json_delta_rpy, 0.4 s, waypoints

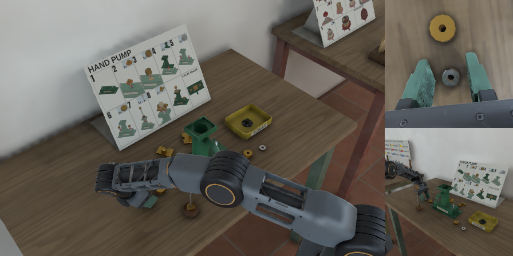R 635 -18 23, -19 -51 -84, -93 36 0, 42. Camera 161 577 1009, 34 -64 -69, -88 -47 0

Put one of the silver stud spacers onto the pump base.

{"arm": {"grip": 0.04}}
